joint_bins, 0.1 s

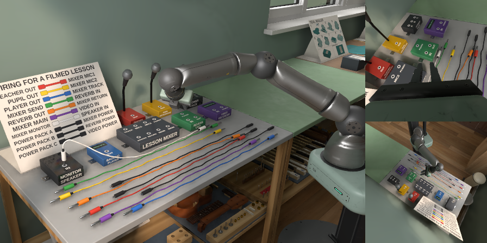R joints 37 60 61 59 96 -115 133, 601 -270 142, -39 -60 -70, -80 59 -6, 19. Torso joints 328. Base. Camera 994 938 687, -28 -86 -43, -95 30 3

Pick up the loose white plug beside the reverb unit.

124 130 116 123 140 129 135 44 128 128 128 128
